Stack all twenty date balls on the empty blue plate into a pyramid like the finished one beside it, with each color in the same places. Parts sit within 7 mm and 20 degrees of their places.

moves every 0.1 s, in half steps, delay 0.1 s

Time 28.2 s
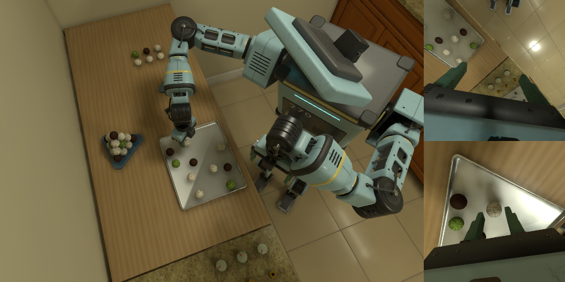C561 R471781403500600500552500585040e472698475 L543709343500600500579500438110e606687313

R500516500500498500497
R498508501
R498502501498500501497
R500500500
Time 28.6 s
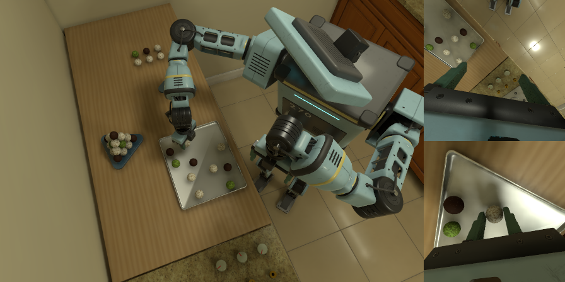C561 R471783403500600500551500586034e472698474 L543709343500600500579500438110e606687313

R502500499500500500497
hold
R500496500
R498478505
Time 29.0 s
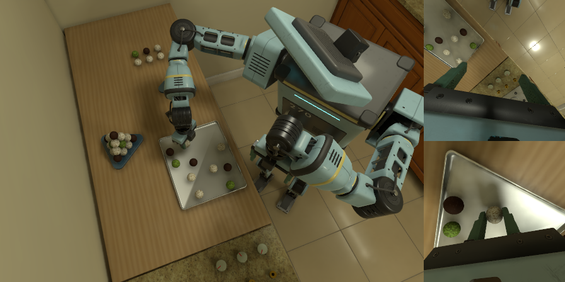C561 R471783403500600500552500586033e472698474 L543709343500600500579500438110e606687313

R495460515
R489456543
R482464571
R476474588
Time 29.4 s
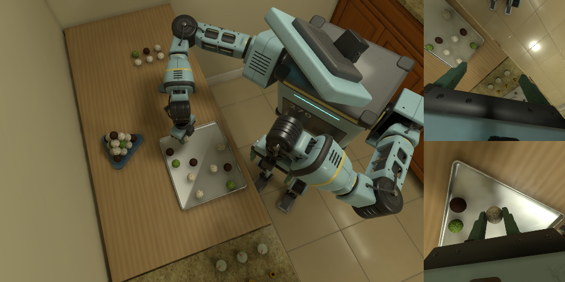C561 R469775409500600500552500586033e475700486 L543709342500600500579500438110e606687313

R474480594
R473484596
R473488598e552560581
R473490598
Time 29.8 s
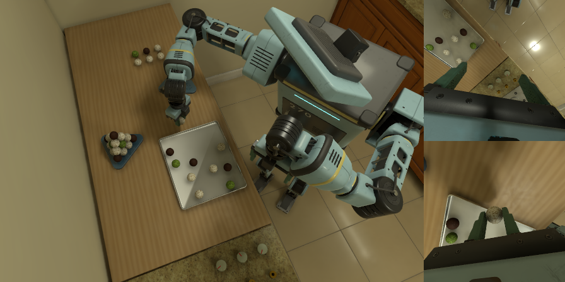C561 R464771430500600499551501586033e486712506 L543709343500600500579500438110e606687313

R471492599
R473492596
R473494598
R473496598502502499500
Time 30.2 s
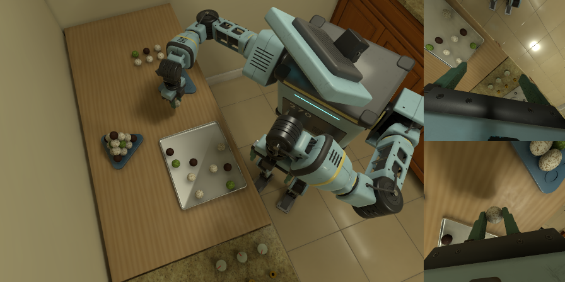C561 R458769451500600499551501586033e499723518 L543709343500600500579500438110e606687313

R473498598e546520531
R471500597
R473502596
R475506591
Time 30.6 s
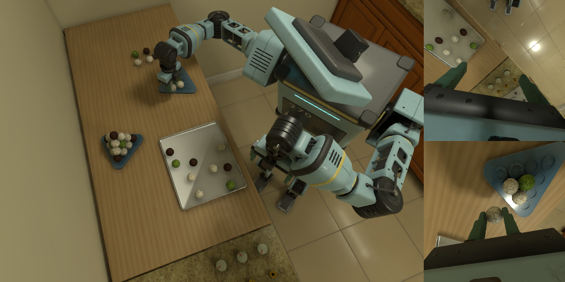C561 R452769472500600499552500585033e509728524 L543709343500600500579500438110e606687313

R478510581
R482512560
R488514541
R493508520
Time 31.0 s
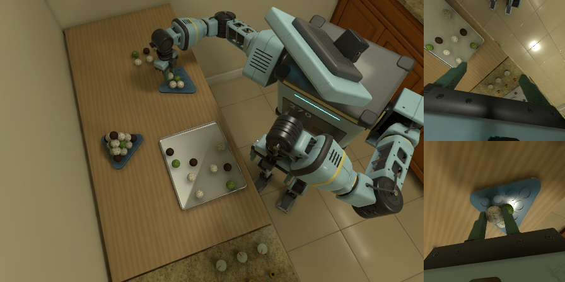C561 R447771489500600499552500585033e513730527 L543709343500600500579500438110e606687313

R498504505
hold
hold
R500520500
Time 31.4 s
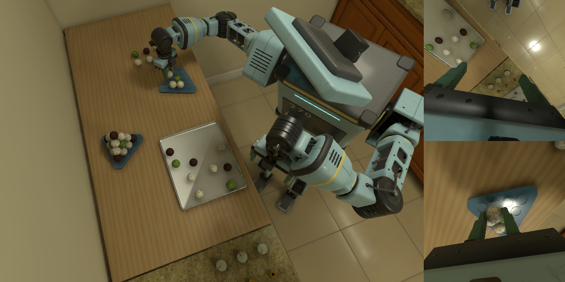C561 R447772490500600500552500585033e513730527 L543709343500600500579500438110e606687313

R500540500
R500540500502500499500
R500528500
R500516500
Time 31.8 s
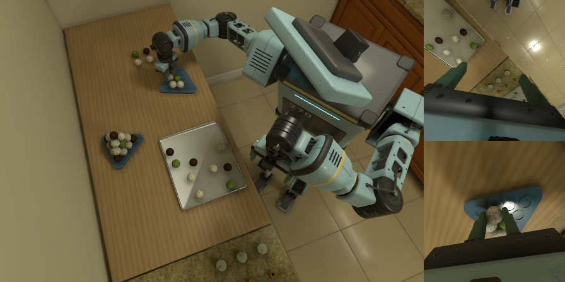C561 R447779490500600500552499585033e514731527 L543709343500600500579500438110e606687313

R500510500
R500504500
R500502500500498500511
hold
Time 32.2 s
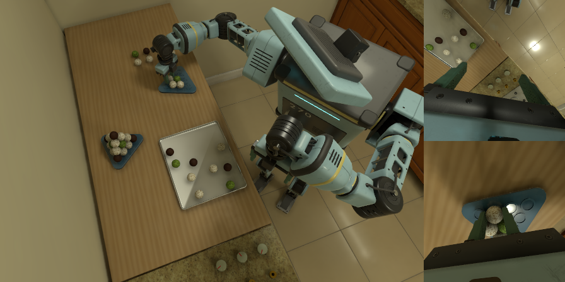C561 R447781490500600500552500586042e514731527 L543709343500600500579500438110e606687313

hold
hold
hold
hold
R502476495
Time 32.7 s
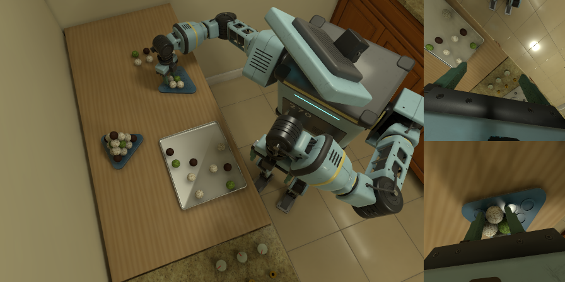C561 R447781490500600500551499586044e514731527 L543709343500600500579500438110e606687313

R505452485
R518448457500498500500
R530458428500494500500
R541470411500492500500e477484492
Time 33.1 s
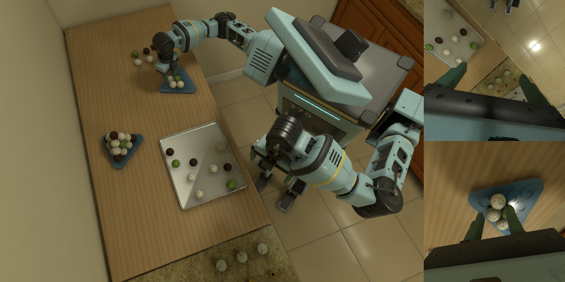C561 R452770478500600500549500587044e512730526 L543709343500600500579500438110e606687313

R544482404500492500500
R550490402499492498500
R553492403497490499500
R555496404498490501500
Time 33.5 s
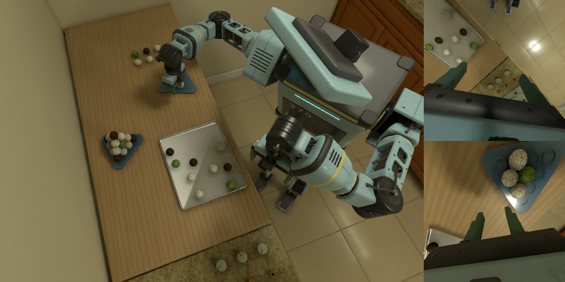C561 R462768460500600500544500590044e505726522 L543709343500600500579500438110e606687313

R555500404500492500500
R558502405499492498500
R561502408497492499500
R564504409498492501500
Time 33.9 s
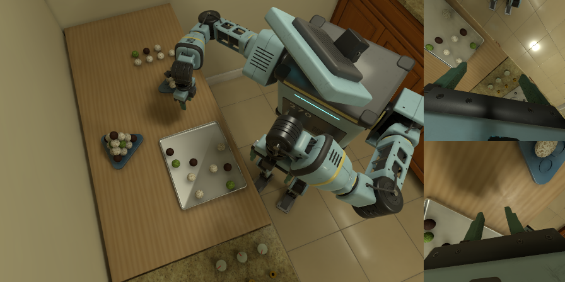C561 R476768437500600500537500593044e493719514 L543709343500600500579500438110e606687313

R566506408498490501500
R566508410499490498500
R570510413499492498500
R572512414497492499500e447434390 Le502500499
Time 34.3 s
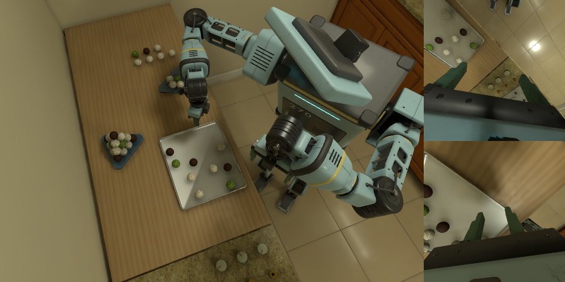C561 R489770420500600501532499595044e479704495 L543709343500600500579500438110e606687313

R573512416497492499500e457444382
R571514423497492499500e468454377
R566514432497490499500e480466386
R553514448499492498500e488480408
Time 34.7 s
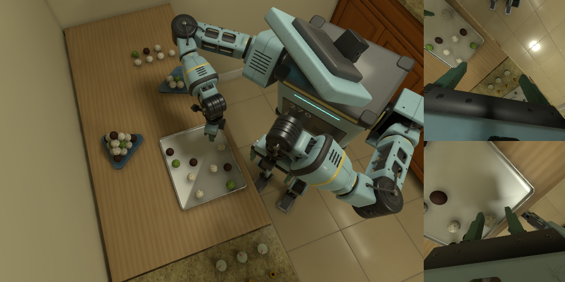C561 R504773405500600501526499597044e472693469 L543709343500600500579500438110e606687313

R536510460497494499500e496486433
R520506479e499496464
R506504493500498500500
hold
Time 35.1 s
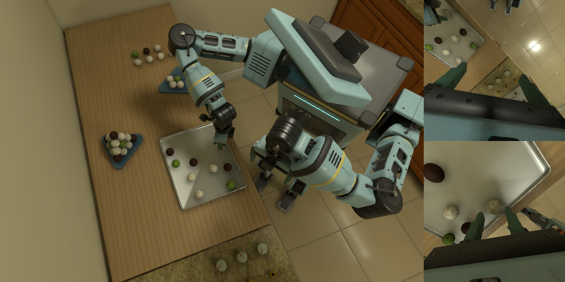C561 R510775399500600500523500597044e471692460 L543709343500600501579500439110e606688313

hold
hold
R500500500
R500512500
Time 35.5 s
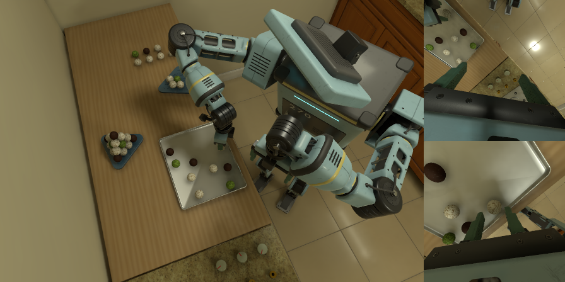C561 R509774399500600500523500597044e471692460 L543709343500600500579500438110e606687313

R498532501
R499542503500500500497
R500534500500500500496
R500522500500500500497e500500489
